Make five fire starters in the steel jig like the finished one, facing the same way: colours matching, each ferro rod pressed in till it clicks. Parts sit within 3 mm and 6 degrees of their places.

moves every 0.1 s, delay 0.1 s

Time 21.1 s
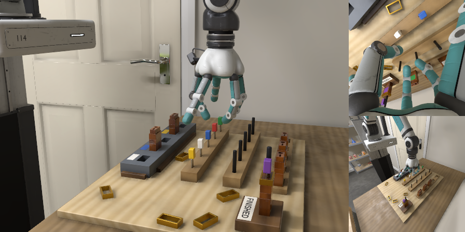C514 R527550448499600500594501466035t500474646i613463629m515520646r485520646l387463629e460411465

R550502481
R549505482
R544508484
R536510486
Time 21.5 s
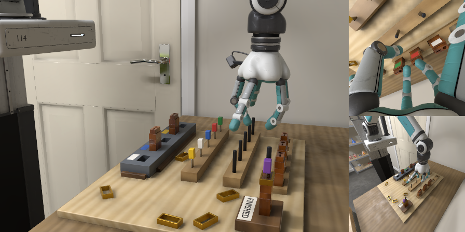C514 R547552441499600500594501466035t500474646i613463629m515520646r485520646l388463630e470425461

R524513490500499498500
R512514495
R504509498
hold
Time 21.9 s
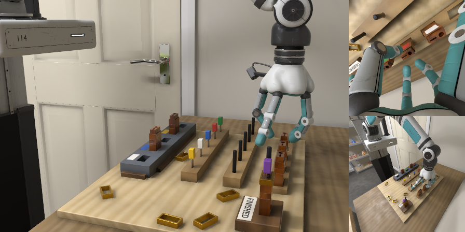C514 R559558437500600500595501467035t500474646i612463630m515520646r485520646l388463630e476438459

hold
hold
R498511500t500503500m498498500r501498500
R498521500t500505500m498497500r502497500
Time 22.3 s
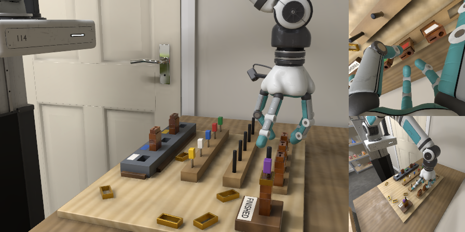C514 R559558437500600500594500467035t500474646i612463630m515520646r485520646l388463630e477439459

R498522500m498497500
R499514499t500505500m498496500r502497500
R499506499t500505500m497496500r502497500
Rt500505500r502497500
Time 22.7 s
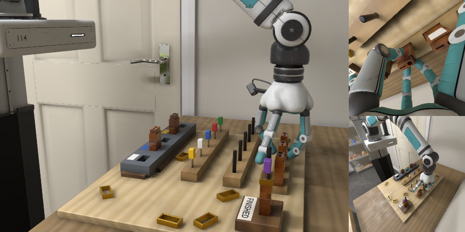C514 R559567437500600500594500467026t500480647i612463630m513517646r487517646l388463630e478444459

Rt500505500m497496500r503497500
R498497500t500501500m497496500r503496500
R498488500t500502499m499499499r500499499
R498477502t500507496i499500501m497496497r502496497l501500501
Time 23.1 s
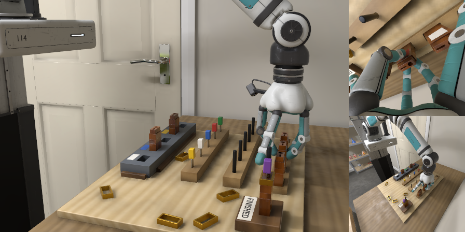C514 R559567437500600500594500467019t500483647i612463630m510514647r490515647l388463630e478445459

R494466508t500512493i496501504m495493495r504494496l504501504
R487461516t500514492i493502506m494490494r505491495l507502506
R479465526500500501500i493503506m495490494l507503506
R474473535i494502505l506502505
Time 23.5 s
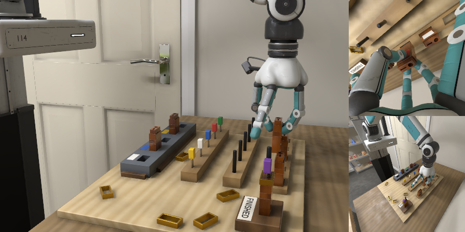C514 R555553441500600500594500467016t500485646i608465634m509514646r490514646l392465634e475433461

R470482541i494502505l506502505
R469488543i494502504l506502504
R468493543
R468496543501500501500
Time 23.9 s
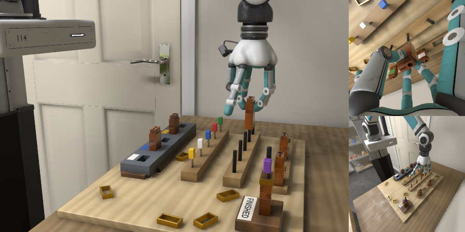C514 R544546457500600500594500467016t500485646i602467639m509514646r491514646l398467639e467418470

R467498543i495501503m497490494l505501503
R468499543i494502503l506502503
R468499543501500501500
R467500543
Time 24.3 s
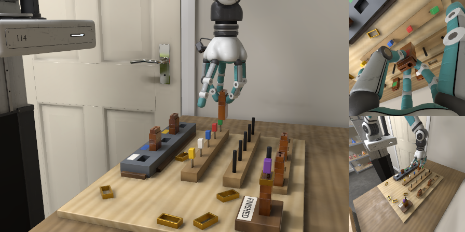C514 R531546476499600500594501467016t500485646i596469642m509514645r491514646l404469642e461410479

R467502543i496502502m497490495r503491495l504502502
R468503543500500501500
R469506542
R470511540501500501500
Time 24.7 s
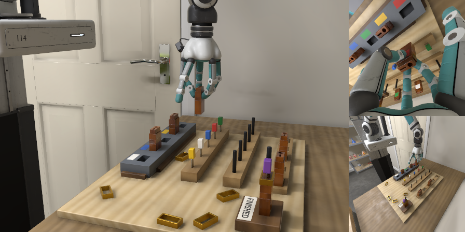C514 R518547494498600500594502467016t500485646i591471644m509513645r491514645l409471644e455405487

R475516534
R481520525
R488521514
R494518505
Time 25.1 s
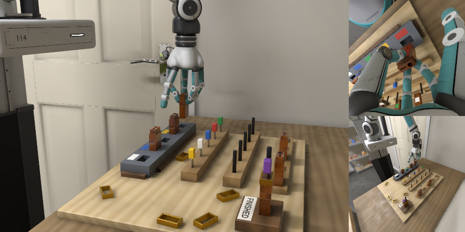C514 R506555510497600501594503467016t500485646i590471645m509513645r491514645l410471645e455405495

R498510500
Ri499500500r502491495l501500500
hold
hold
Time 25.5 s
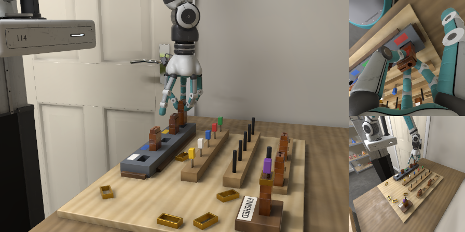C514 R506559510497600501594503467016t500485646i589471645m509513645r491514645l411471645e458408497

R499500500500501499500
R498502499500502499500
R498504499
R498505499500501500500m498490495r501491496
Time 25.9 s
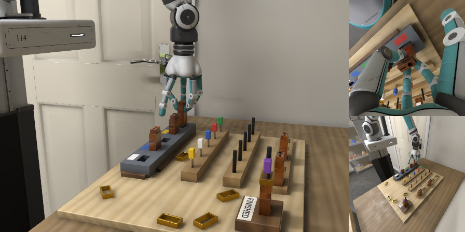C514 R506560510498600501594502465016t500485646i589471645m509513645r491514645l411471645e458408497

R499507500
R499509500
R499509500
R499508499
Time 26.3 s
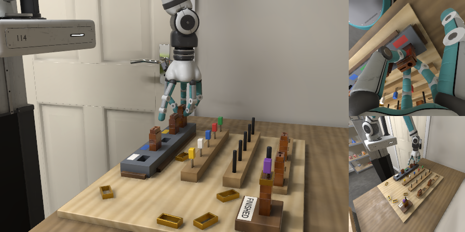C514 R506563510498600501594502465016t500485646i589471645m509513645r490513645l411471645e460411497

R499504499
hold
hold
R498500500t500510495m498492497r501493497
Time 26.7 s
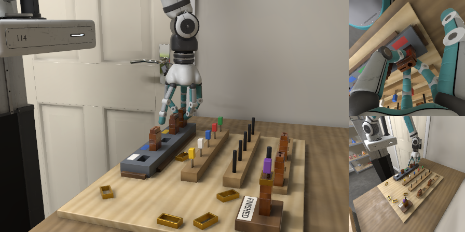C514 R506565510498600501594502465016t500485646i589471645m509513645r490514645l411471645e461412498

Rt500503498m500497499r500498499
Rt500499500m500501500r500501500
hold
Rm501501500r499501500
R499498499t500500499
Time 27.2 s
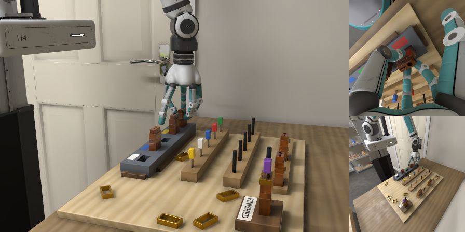C514 R506565510498600501594502465019t500483647i589471645m510515646r490515645l411471645e461412498

R499489499t500497500i502499499m503502500r497502500l498499499
R500479498t500491499i509497495m505506500r495506500l491497495
R506470493t500492500i513496493r496506501l487496493
R514468485t500495500i517494490m503504501r497504501l483494490
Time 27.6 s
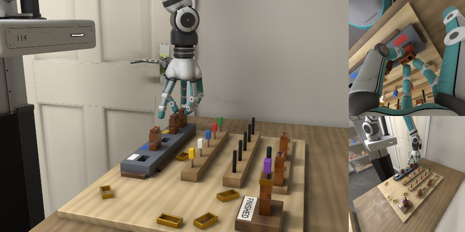C514 R506560510498600501594502465029t500477646i593470643m513518646r487518645l407470643e459410497

R524475475i514495490r499501501l486495490
R532486467i510497492l490497492
R536493463499499499500
R537496463i502499498l498499498
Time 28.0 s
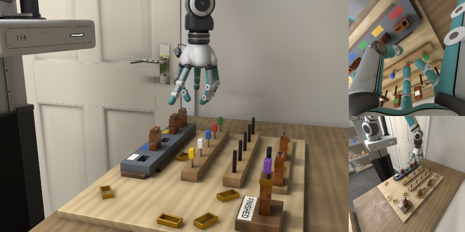C514 R518551499498600501594502465035t500474646i608465634m515521647r485521646l392465634e457407490

R536497464i502499498l498499498
R535498463i503499498l497499498
R535498463l495498495
R536499463i504499496l496499496
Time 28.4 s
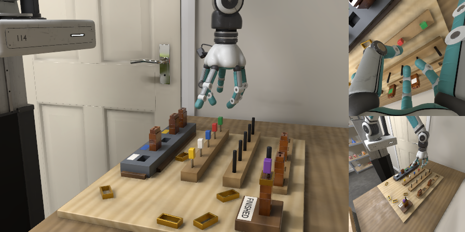C514 R534550483498600501594502466035t500474646i609465633m515521647r485521646l391465633e464413483

R536500463499499499500i504499497l497499497
R536501463
R535502464
R534504465500500499500
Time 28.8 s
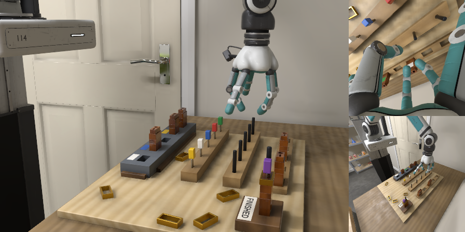C514 R550551467499600500594501467035t500474646i613464630m515521647r485521646l388463630e471422475

R531508468
R525511473
R516513483i502499498
R508513491
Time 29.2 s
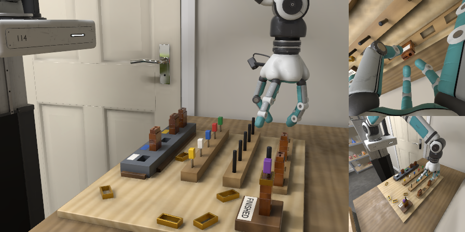C514 R563555454499600500594501467035t500474646i611464631m515521647r485521646l388463629e477436469

R502508497
Ri500500499
R498499500500499499500
hold
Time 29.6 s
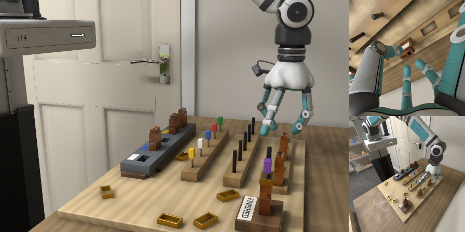C514 R564558453499600500594501467035t500474646i612464630m515521647r485521646l388463629e479441467

hold
R499511499t500501500i501500500m499498500r501499500
R499522499t500504500m497496500r503496500
R499522500t500504500m497496500
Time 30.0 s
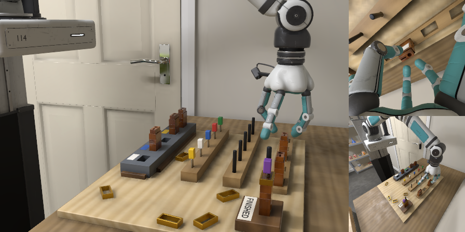C514 R564562453500600500595500468034t500475646i614463628m515520647r485520646l388463629e480442467

R499513500t500504500m497496500r503496500
R499505500t500504500m497496500r503496500
Rt500504500m497496500r503496500
Rt500504500m497495500r503496500
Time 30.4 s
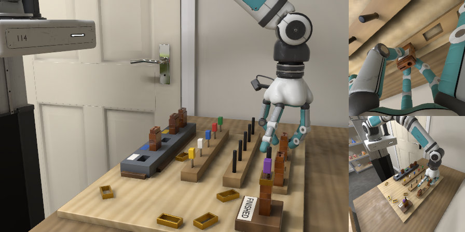C514 R565567453500600500595500468023t500480646i613463629m511515647r489515647l388463629e481447467

R498498499t500504500m497495500r503496500
R498488499t500499500m498497500r503495500
R497476499t500504497i499500501m497496497r502496497l501500501
R489465499t500510494i496501503m495493494r504494495l505502505
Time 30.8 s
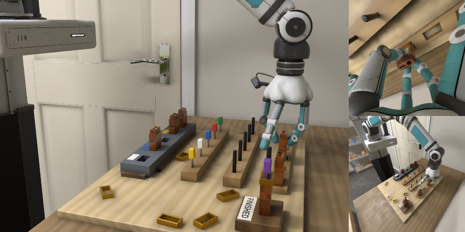C514 R564566453500600500595500468018t500481647i613464629m509513648r491513648l388463629e481446467

R477461498t500515492i493502506m494491493r505492493l506502505
R464464496r505492495l506502505
R453473494500500501500i494502505m496491495l506502505
R447483494i494502505r504492495l506502505
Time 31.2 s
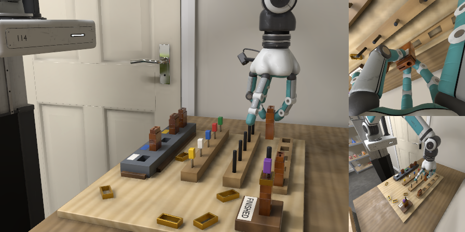C514 R556551452500600500595500468014t500483646i607465634m507512646r492512646l393465635e474429467

R446489494i494502505m497491495r504491495l506502504
R445494494i494502504l505502504
R444496493501500502500i497501502l504501503
R444498494r503491495l504501503
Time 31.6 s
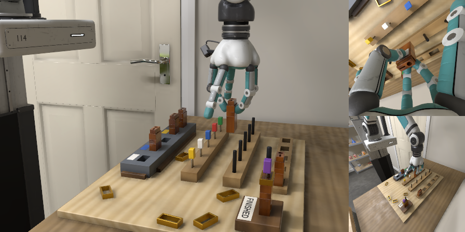C514 R530546450500600500595500468014t500483646i599468640m508512646r492512646l400467640e462412466

R445500494i497501502l501500500
R445501494
R444503493500500501500
R445506493
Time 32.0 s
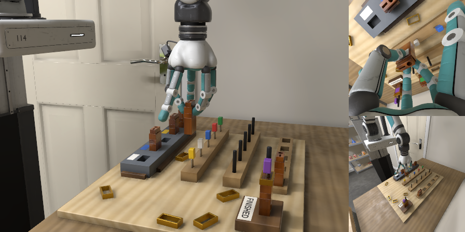C514 R510546447499600501595501468014t500483646i597468642m507512646r492512646l404469642e451403465

R448510494500500501500m498490495
R456516495
R466521496
R480522498500500501500
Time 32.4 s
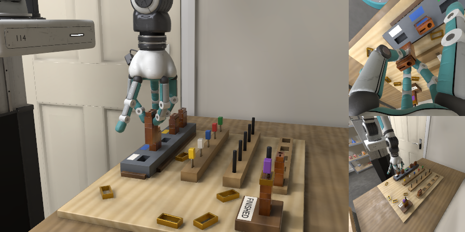C514 R486552445498600501595502468014t500483646i596469642m508512646r492512646l406469643e444399462

R491518499r502491495
R497510500
R499503500
hold
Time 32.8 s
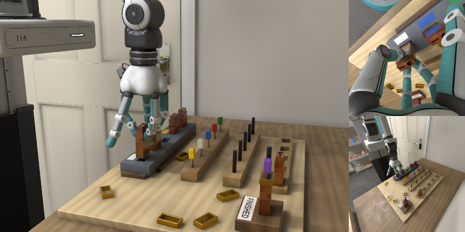C514 R483559444497600501595503468014t500483646i596469642m508512646r492512645l406469644e448402459

hold
R499500499501501499500
R499502499m499490495r501490496
R499502499501501499500
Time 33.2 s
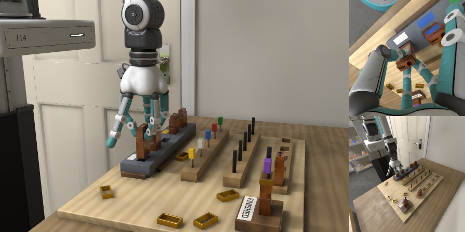C514 R483559444498600501594503467014t500483646i596469642m508512646r492512645l406469644e448402459

R499502500
R499502500
R499504500
R499507500
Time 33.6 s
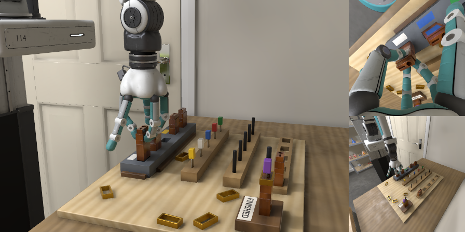C514 R483560444498600502594502466014t500483646i596469642m508511646r492511646l406469644e449403458

R499509500
R499509499
R499508499
hold
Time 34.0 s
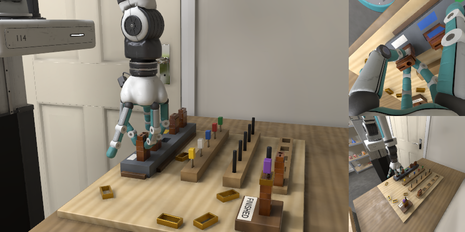C514 R483564444498600502594502466014t500483646i596469642m508511646r492511646l406469644e452406457

hold
Rm500490496r501490495
hold
R499500500t500510495m499493497r501493497l496499497
Rt500503498m500497499r500497499l498500499
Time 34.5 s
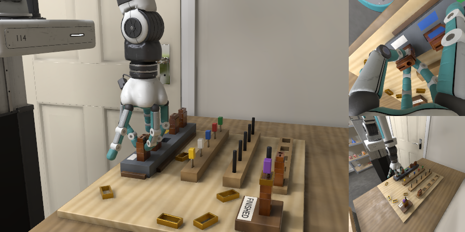C514 R483565444498600502594502466014t500483646i596469642m508511646r492511646l406469644e453407457

R499501500t500499500m500501500r499500500l499500500
Rr499501500
Rm501501500
Rt500500499r499501500
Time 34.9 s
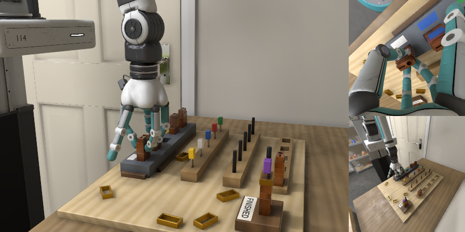C514 R484565444498600502594502466016t500481646i596469642m508512646r492512646l405469644e453407457

R498498499t500497500i503499498m503504500r497504500l497499498
R498488499t500492500i507498495m507508500r494508500l492497495
R500477499i512496491m506507500l491497493
R508469497t500496500i512496491l492497494
R518468493t500501500i509497492l490497492
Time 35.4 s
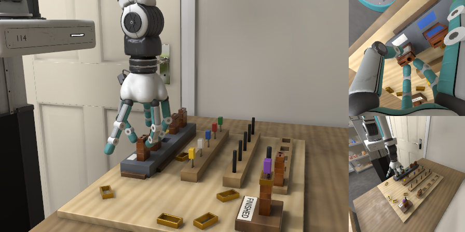C514 R484561444498600502594502466032t500474646i602467638m514519646r487519646l399467639e450404458

R533476488i506498495l490497492
R545487484t500501500l494498495
R550494482499500500500i502499498l496499496
R550497481l497499497
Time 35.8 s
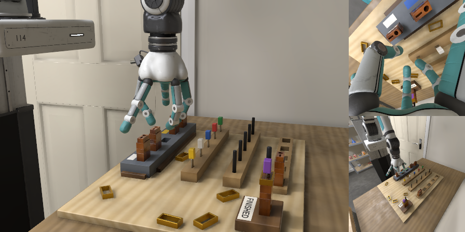C514 R497551440498600502594502466035t500475646i612464630m515520646r485521646l391465632e448402460

R549498482l497499497
R549499482i501500499
R550500482499499498500l496499496
R550501482
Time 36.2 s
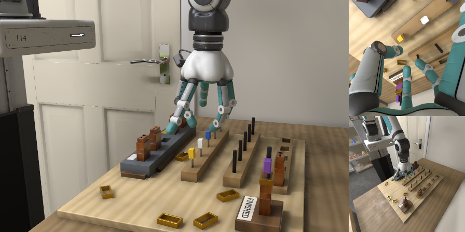C514 R519550432498600501594502466035t500475646i612463629m515521646r485521646l390464632e457411457

R550502482
R548504482
R543507484
R536510487
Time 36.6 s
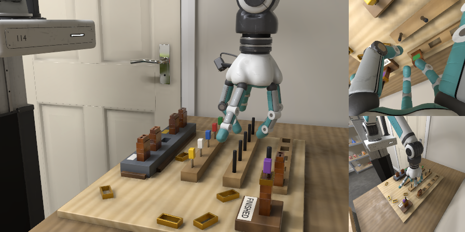C514 R538551425499600501594501467035t500475646i613463629m515521646r485521646l390464632e467425453

R524513491
R512514495
R504509498
R500502499499500499500
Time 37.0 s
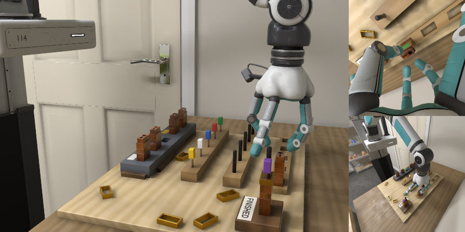C514 R553557420499600501594501467035t500475646i613463629m515521646r485521646l390465632e474438451

hold
hold
R499511500t500501500m499499500r500499500l497499497
R499522500t500504500m497497500r502497500
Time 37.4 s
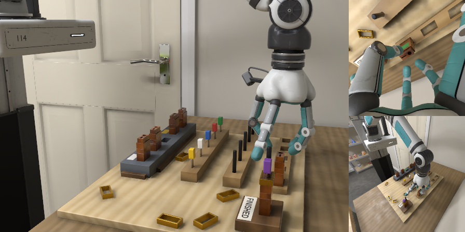C514 R553558420500600500594500467035t500475646i613463629m515521646r485521646l390465632e474439451

R499523500t500504500
R499514499t500504500m497496500r502497500
R498506500t500504500m498496500r502497500
Rt500504500m498496500r502497500
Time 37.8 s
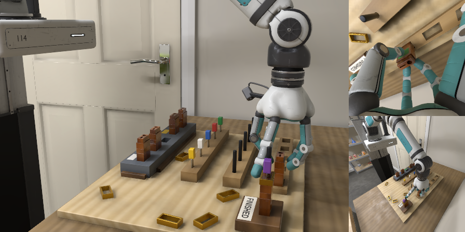C514 R553567420499600500594501467028t500479646i613463629m513518646r487518646l389464631e476445451

Rt500504500m497496500r502497500
R499497499t500505500m497496500r503497500
R499488499t500503500m497496500r503496500
R497476501t500499500m500500499
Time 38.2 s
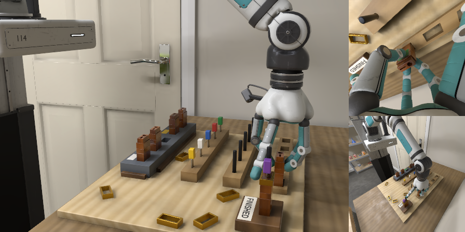C514 R553567420500600500594500467020t500482647i613463629m511514647r489516646l389464631e476445451

R491465507t500505497i499500501m497495497r502497498l498499498
R484460515t500511494i495502505m495492495r503495496l501500501
R474465524t500515492i494502505m493490494r505492495l505501504
R466474532i494502505m494490494r504492495l507502506
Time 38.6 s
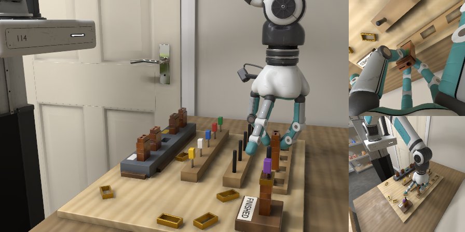C514 R551556422500600500594500467017t500483647i613463629m509513647r491514646l389464631e472432453

R462483536501500501500i494502505l507502506
R461489537i494502505l506502505
R460494537i494502505m496489494
R459497538i494502504l503501502
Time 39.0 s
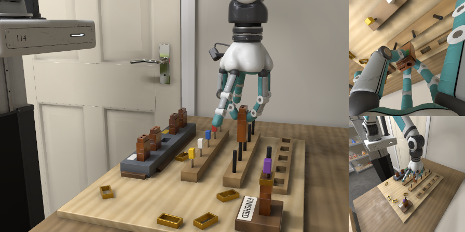C514 R535546438500600500594500467015t500484646i604466636m508513646r491513646l397466638e463415461

R459499538501500502500
R460499538
R461501538i496501502
R460503538i495501503m496489494
